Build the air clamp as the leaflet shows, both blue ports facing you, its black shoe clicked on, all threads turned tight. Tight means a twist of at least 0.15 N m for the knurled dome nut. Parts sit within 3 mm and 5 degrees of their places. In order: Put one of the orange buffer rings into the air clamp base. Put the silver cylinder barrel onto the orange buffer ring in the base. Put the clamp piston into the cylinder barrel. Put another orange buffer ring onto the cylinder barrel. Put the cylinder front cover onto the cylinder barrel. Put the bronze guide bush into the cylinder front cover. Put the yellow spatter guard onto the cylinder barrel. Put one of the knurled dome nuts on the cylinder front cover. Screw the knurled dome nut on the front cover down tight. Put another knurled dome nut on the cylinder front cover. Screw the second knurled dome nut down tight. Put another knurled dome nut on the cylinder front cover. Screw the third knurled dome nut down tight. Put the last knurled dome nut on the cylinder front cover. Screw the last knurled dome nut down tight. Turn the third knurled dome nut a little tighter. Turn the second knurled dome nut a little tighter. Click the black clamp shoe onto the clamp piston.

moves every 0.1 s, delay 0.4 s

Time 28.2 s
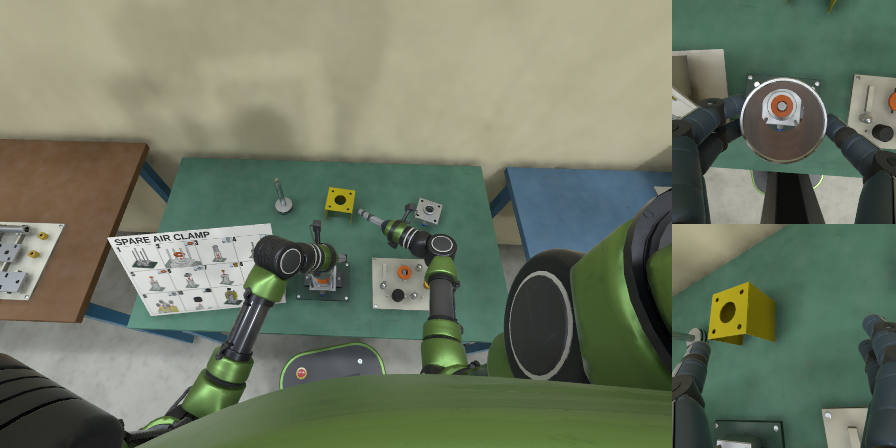C563 R533713362476568569591541492126t500425646i512574647m488574647e547653242 L488695323500593536600501497062t500540645i512461647m488461647e437653225

L499524498
L499516498
L500512499
L500508499
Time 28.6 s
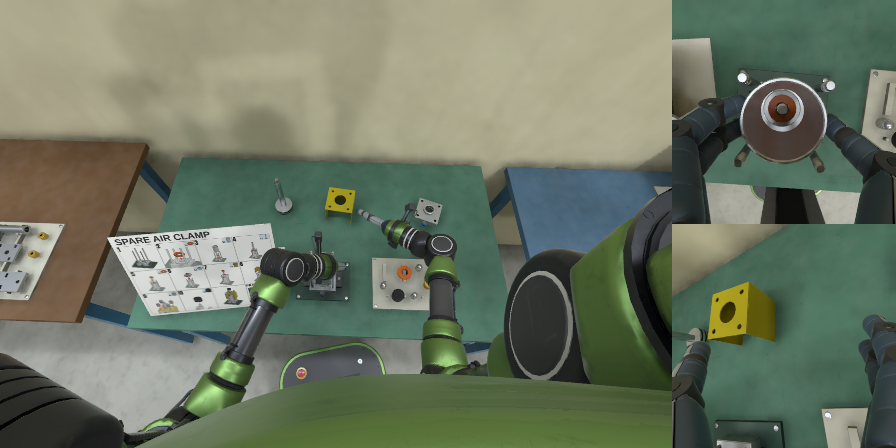C563 R533713362476568569591541492126t500425646i512574647m488574647e547653242 L488710323500593536600501497062t500540645i512461647m488461647e437653224

hold
hold
hold
R501491497498500499500t500504500i500496500m500496500 L500501499t500488498i500511498m500512498
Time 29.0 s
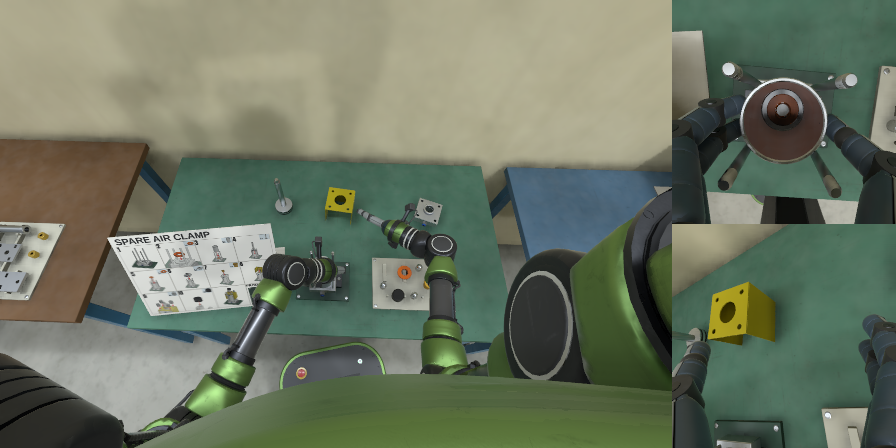C563 R533713362476568569591541492126t500425646i512574647m488574647e547653242 L488716323500593536600501497062t500540645i512461647m488461647e437653224

R502484495495499498500t500512500i500488500m500488500 Lt500496500i500504500m500504500
R505487491490498495500 Lt500501500i500499500m500499500
R507495488484497493500t500511499i500490499m500490499 L500499499t500502500i500498500m500498500
R509504485480497492500t500511499i500489499m500489499 L500488499t500503500i500497500m500497500
R510508484478498491500t500511500i500489500m500489500 L500473499t500504500i500496500m500496500
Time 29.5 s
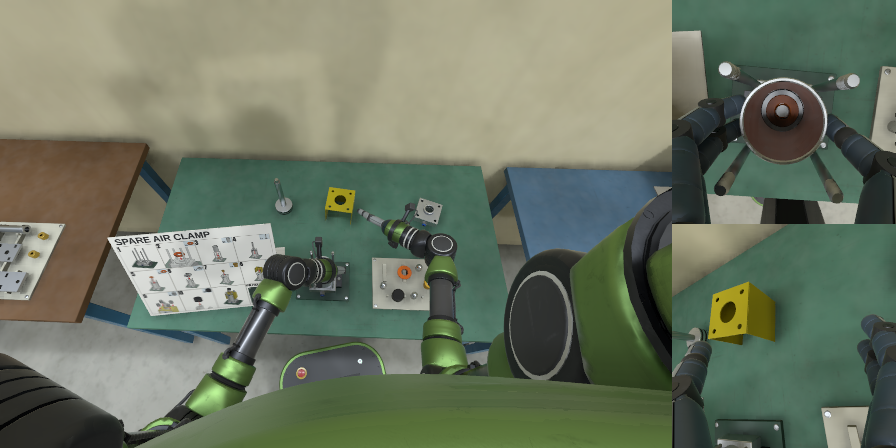C563 R534712362476569569591541491126t500428646i512571647m488571647e547653242 L488716323500593536600501497063t500541645i512461646m488460647e437653224

R511511483477499491500t500512500i500488500m500488500 L500453500t500511500i500489500m500489500
R512513481477500491500t500513500i500487500m500487500 L498440503500499499500t500509500
R514514478476502491500t500512500i500488500m500488500 L494437516501496497500
R516517474476503492500t500512500i500488500m500488500 L490443532501493494500
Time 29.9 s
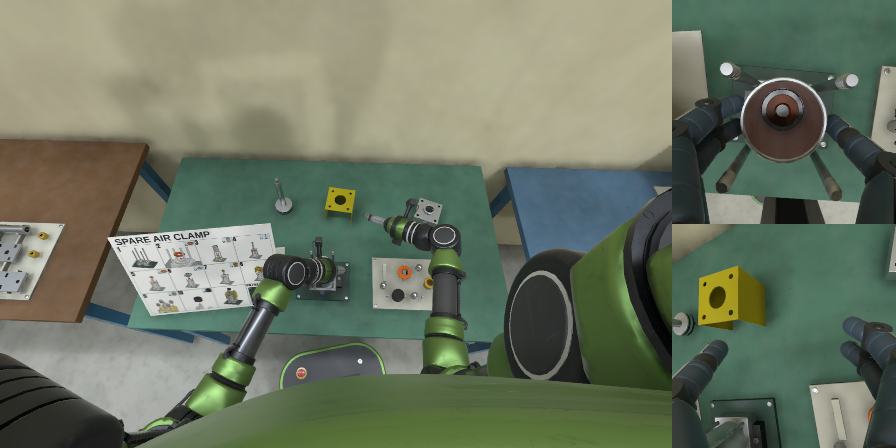C563 R536711358479580556594533488094t500443645i512555646m488555646e547653242 L488715323500593536600501497068t500544645i512458647m488458647e437653224

R519522468477506493500t500505500i500496500m500496500 L486461550502489490500
R523528462477508493500t500515498i500489499m500489499 L482479563502487488500
R526532457479510494500t500502500i500498500m500498500 L479494570503485487500
R527533454481511494500t500512498i500490499m500490499 L477501573504484488500
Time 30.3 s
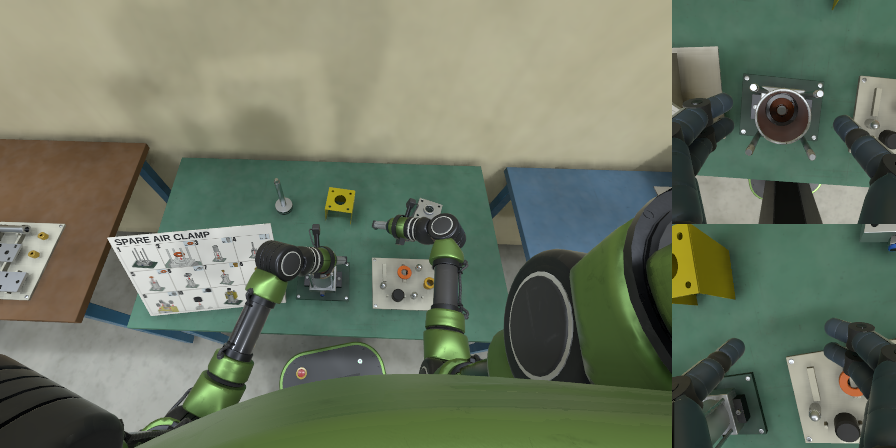C563 R540715352487593535596520482065t500458645i512541646m488541646e548653245 L487698325501593536600499498087t500553645i512449647m488448647e437653225

R524529458485510496500t500496501i500501501m500501501 L474504573504483489500
R519522466489508497500 L472505572504482490500
R512513479493505498500 L468506570502481492500
Ri500502500m500502500 L465507568498480495500
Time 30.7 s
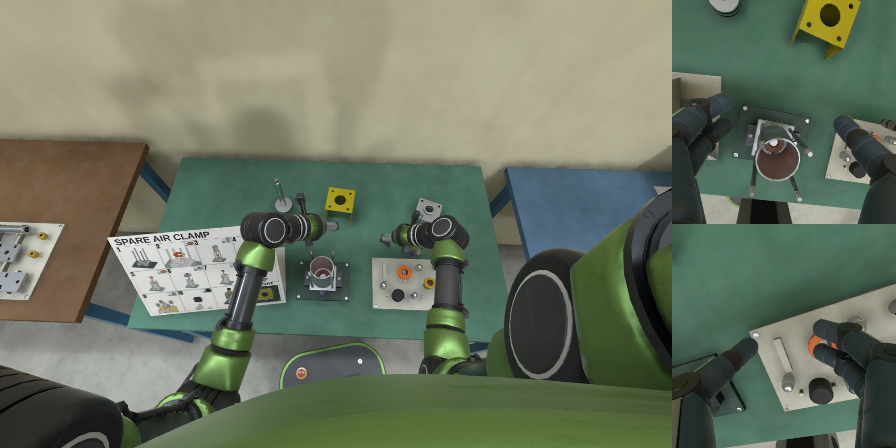C563 R547724340496599513595508470047t500468645i512533646m488533646e547653245 L482691344508592538598487512088t500553645i512448647m488448647e441654235

L463507562492481498500
L462507555486482501500
R500500499 L464505545481485502500
L467504538478486502500
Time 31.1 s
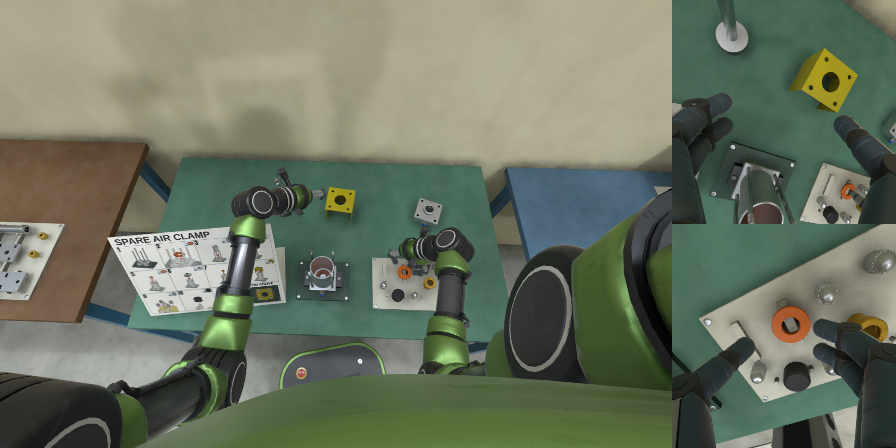C563 R553731330499600501592501462050t500465646i512533647m488533647e546653243 L473693367509590543593476530088t500553645i512448647m488448647e443653250

L469503531476487501500
L472502526476488501500
L476501520480490500500
L482500514484492500500
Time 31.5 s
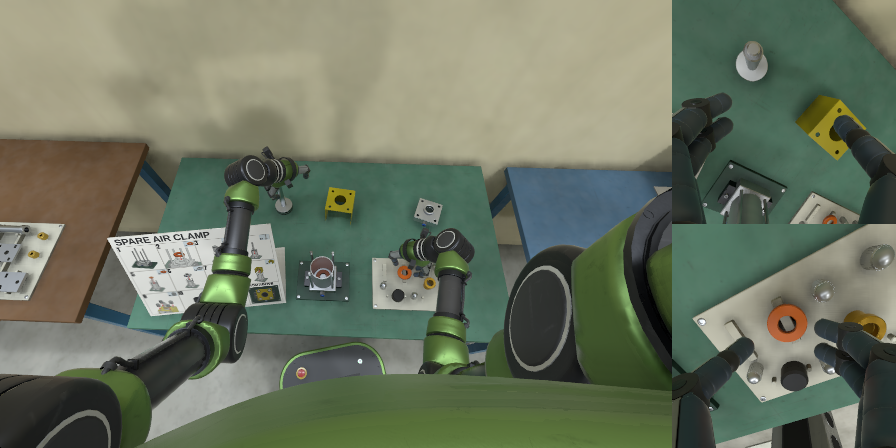C563 R553731329500600500592500461051t500465646i512534647m488534647e546653242 L462696383503595530585482549088t500553645i512448647m488448647e443648269

L489500507
L494499503
hold
hold
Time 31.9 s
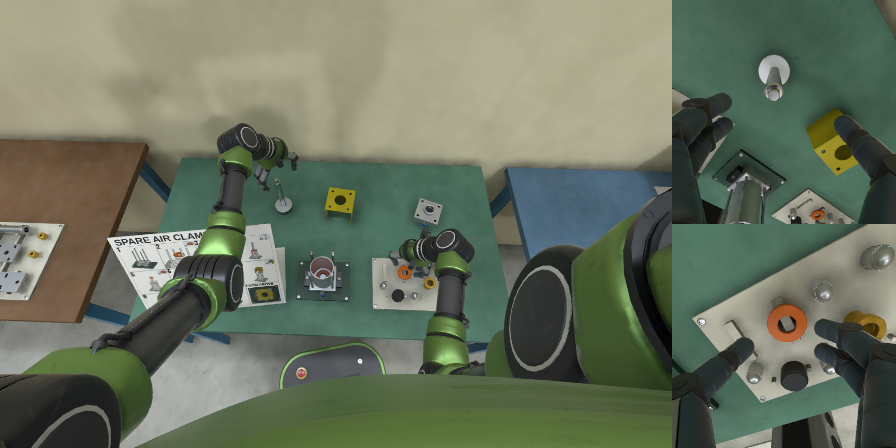C563 R553731329500600500592500462052t500465646i512534647m488534647e546653242 L453697391500600506578496562088t500553645i512448647m488448647e441638288

hold
hold
L499507499t500495500i500504500m500504500
L497514499t500488500i500512500m500511500
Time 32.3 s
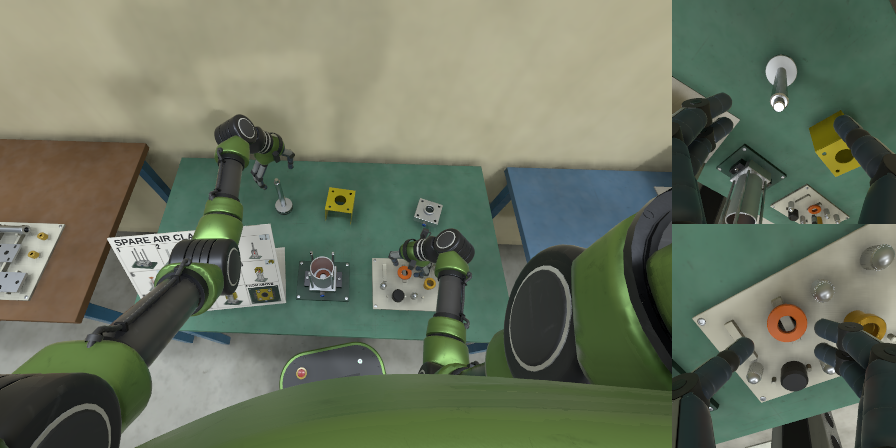C563 R553731329500600500592500462052t500465646i512534647m488534647e546653242 L451697392500600500577500564088t500553645i512448647m488448647e440633294

L497522499t500488500i500512500m500512500
L497525499t500488500i500512500m500512500
L499524498t500488500i500512500m500512500
L499521498t500489500i500512500m500512500
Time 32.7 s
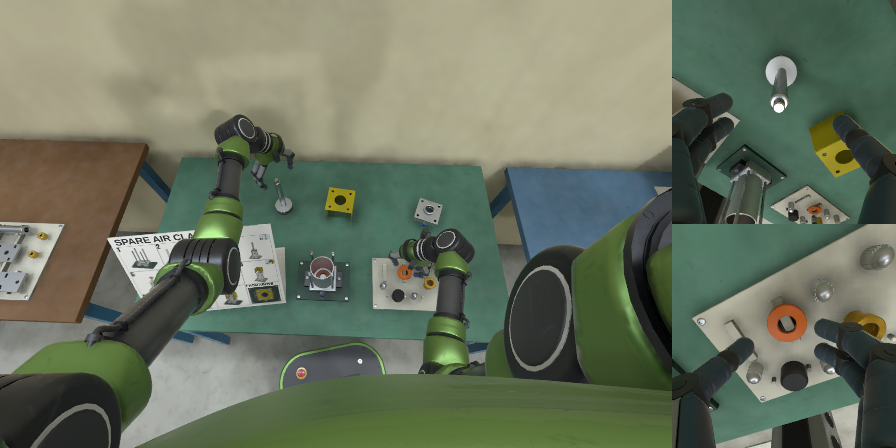C563 R553731329500600500592500462052t500465646i512534647m488534647e546653242 L451698392500600500577500564083t500550645i512450647m488450647e440633295

Lt500498500i500502500m500502500
L500507499t500492499i500506499m500506499
Lt500499500i500501500m500502500
Lt500493499i500506499m500506499
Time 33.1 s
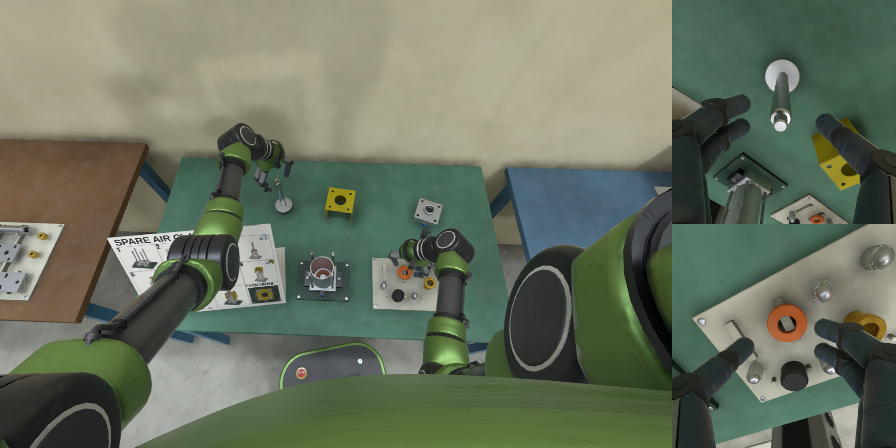C563 R553731329500600500592500462052t500465646i512534647m488534647e546653242 L450706392500600500577500564052t500535646i512466647m488465647e440632296

Lt500500501i500502500m500502500
Lt500496499i500503499m500503499
Lt500497500i500503500m500503500
Lt500495500i500504500m500504500
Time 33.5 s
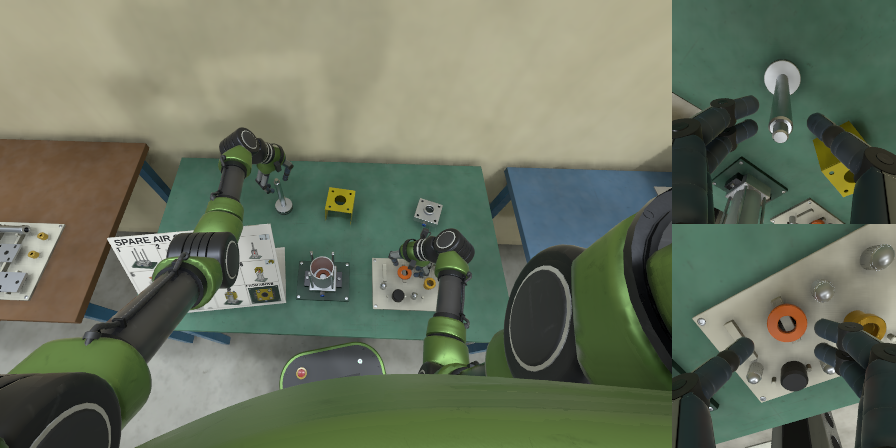C563 R553731329500600500592500462052t500465646i512534647m488534647e546653242 L450708392500600500577500564041t500529645i512471646m488470647e440631297

Li500503501m500504501
Lt500496501i500504501m500504501
Lt500496500i500504500m500504500
Lt500495500i500505500m500505500
Lt500495500i500505500m500505500
Lt500495500i500505500m500505500
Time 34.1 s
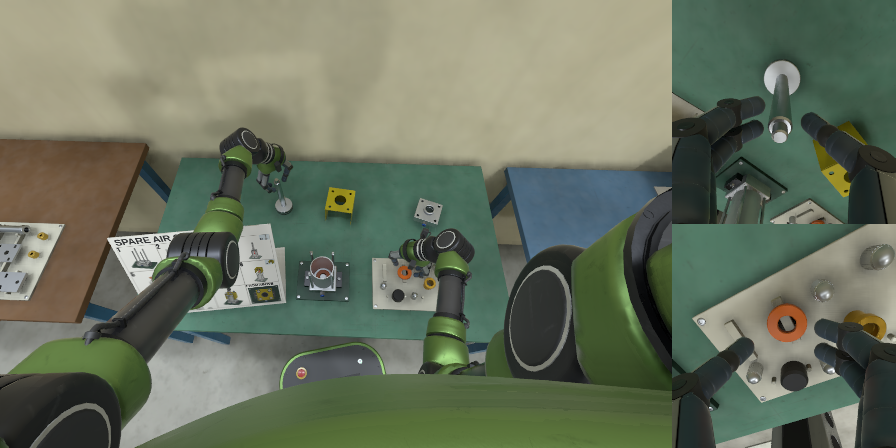C563 R553731329500600500592500462052t500465646i512534647m488534647e546653242 L450708392500600500577500564030t500523645i512476646m488476646e440631297

Lt500495500i500505500m500505500
Lt500495500i500505500m500505500
Lt500499500i500505500m500505500
Lt500494497i500504498m500504498
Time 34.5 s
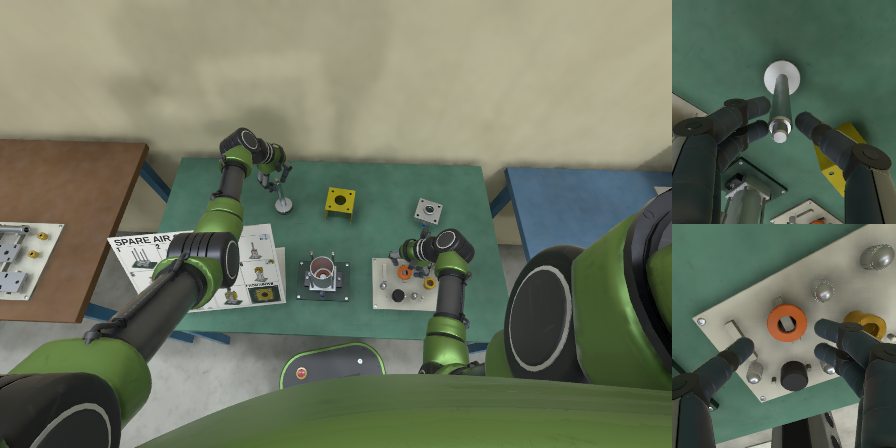C563 R553731329500600500592500462052t500465646i512534647m488534647e546653242 L450708392500600500577500564020t500518645i512481647m488481647e440631297

Lt500483491i500512494m500513494
Lt500473484i500520490m500521490
L500496499t500471483i500522489m500523489
L501486496
L503473492500501500500t500473484
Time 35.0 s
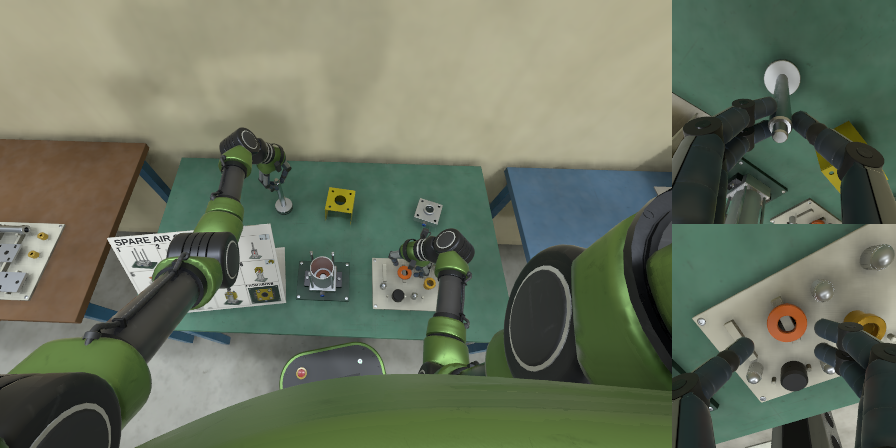C563 R553731329500600500592500462052t500465646i512534647m488534647e546653242 L450708392500600500577500564012t500514646i512486647m488485647e440631297

L509458482500502500500i500522489
L515448470499503501500t500474485
L521443461499504501500
L523442456499504501500
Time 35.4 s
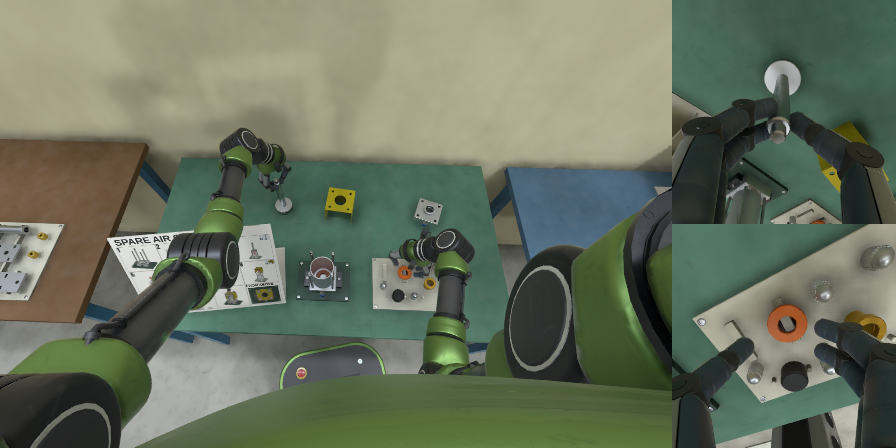C563 R553731329500600500592500462052t500465646i512534647m488534647e546653242 L451708392500600500577500564008t500511644i512487646m488486646e440631296

L525443453499505501500
L525445452499505501500
L526447450499505501500
L526450448498505501500
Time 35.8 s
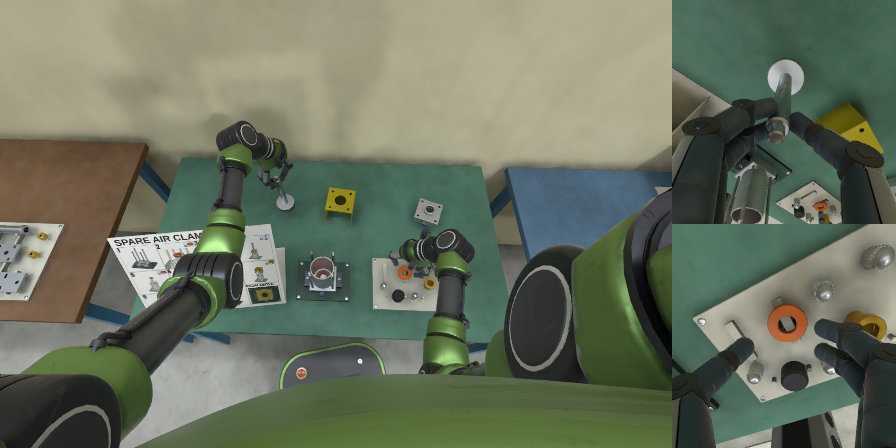C563 R553731329500600500592500462052t500465646i512534647m488534647e546653242 L454695385500600500578500562008t500511644i512487646m488486646e441638287

L528453446498506501500
L529456444498506501500
L531460442498506501500
L532464440498506501500
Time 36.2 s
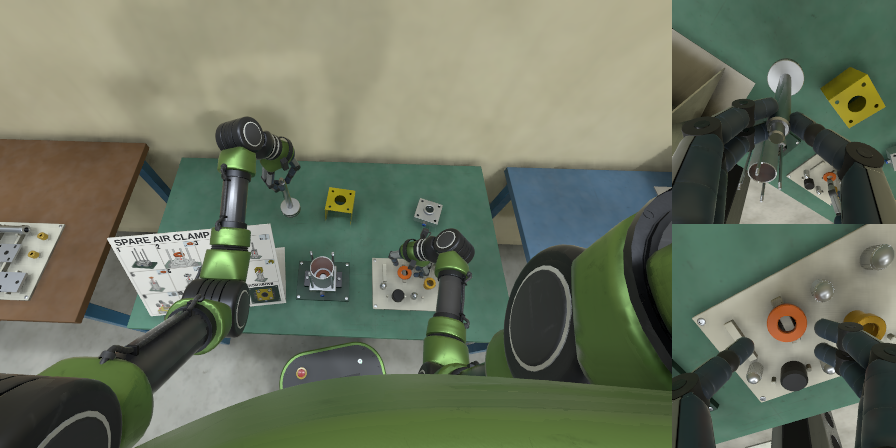C563 R553731329500600500592500462052t500465646i512534647m488534647e546653242 L462678372498600500581501558008t500511644i512487646m488486646e444644278

L532469438498507501500
L533474437499507501500
L534480436499507501500
L533486438499507501500
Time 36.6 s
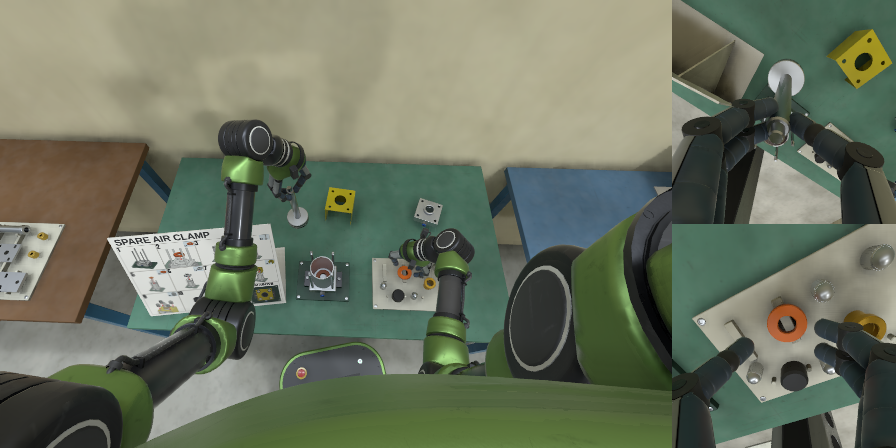C563 R553731329500600500592500462052t500465646i512534647m488534647e546653242 L471665355497600499585503553008t500511644i512487646m488486646e447647270

L526498450
L518509465499504500500
L510512480
L504508491499501500500
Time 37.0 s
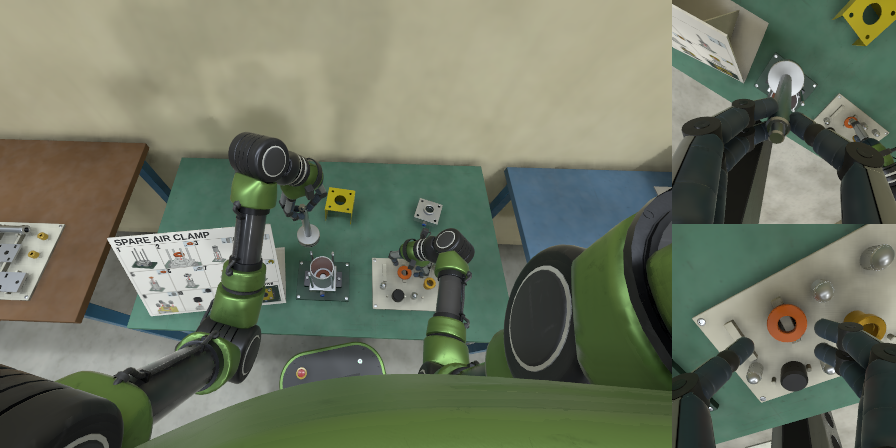C563 R553731329500600500592500462052t500465646i512534647m488534647e546653242 L481657337496600499588504547008t500511644i512487646m488486646e449650261

hold
hold
hold
Lt500474486i500523489m500524488
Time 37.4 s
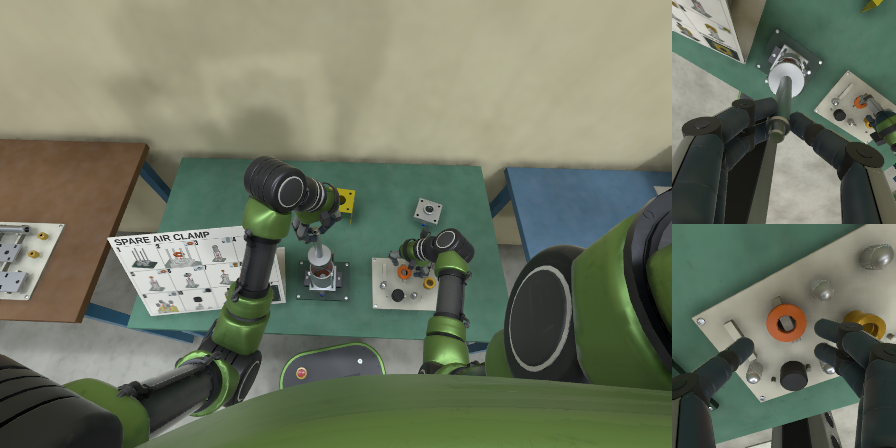C563 R553731329500600500592500462052t500465646i512534647m488534647e546653243 L488658324495600498590505543008t500511644i512487646m488486646e448652253

hold
hold
L501506499499500500500
L501515499
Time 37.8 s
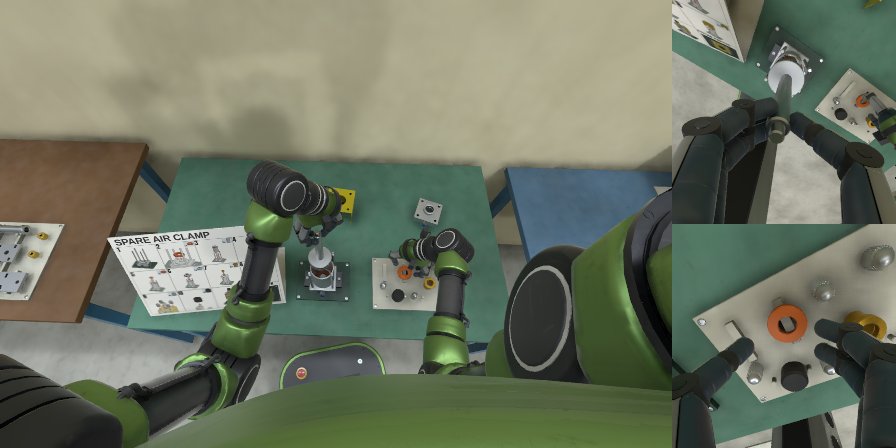C563 R553731329500600500592500462052t500465646i512534647m488534647e546653242 L488659324495600497590506542008t500511644i512487646m488486646e448652252

L501524499499500501500
L501528499
L500528499
L500525498
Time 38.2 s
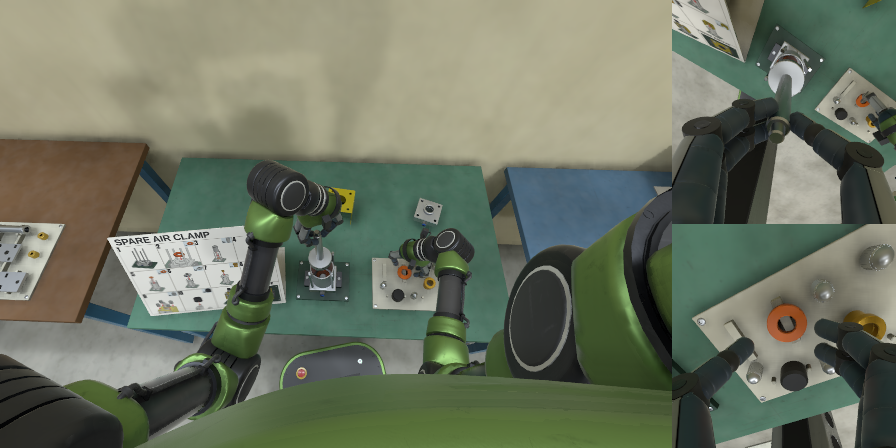C563 R553731329500600500592500462052t500465646i512534647m488534647e546653243 L488660324495600497590506542008t500511644i512487646m488486646e448652252

L500517498
hold
hold
hold
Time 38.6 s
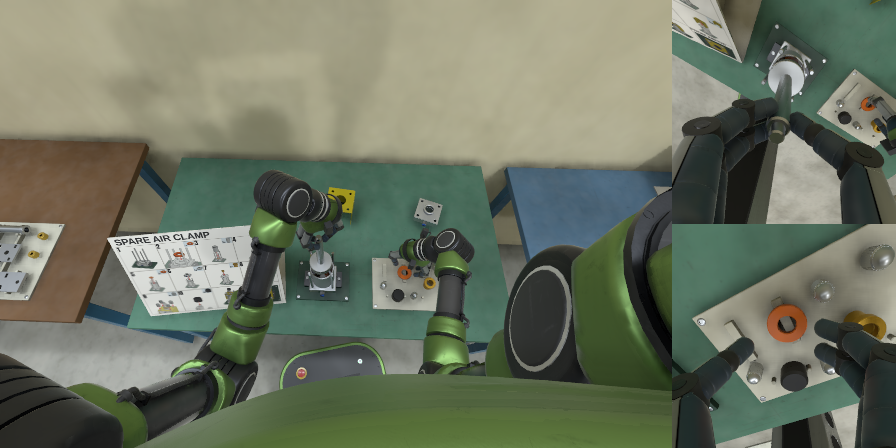C563 R553731329500600500592500462052t500465646i512534647m488534647e546653243 L488668324494600496590507542008t500511644i512487646m488486646e447653249

hold
hold
L500500499500500499500
L499502499
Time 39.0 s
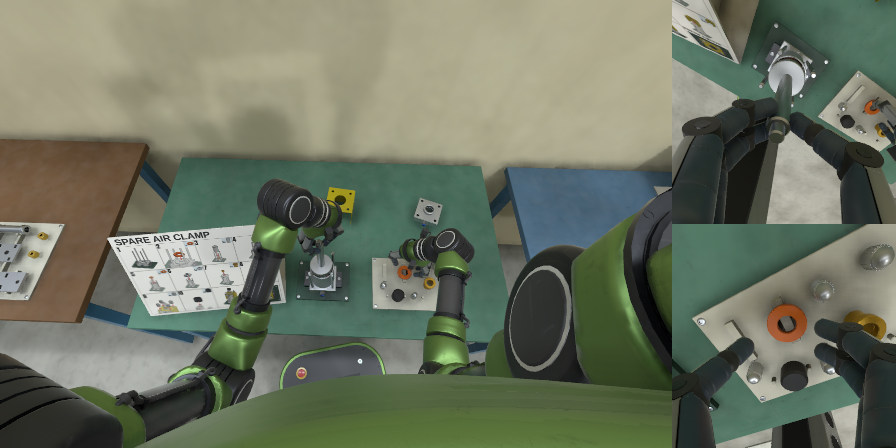C563 R553731329500600500592500462052t500465646i512534647m488534647e546653243 L489673324494600496590507542008t500511644i512487646m488486646e446653246

L499504499
L499505499
L499506499
L500506499
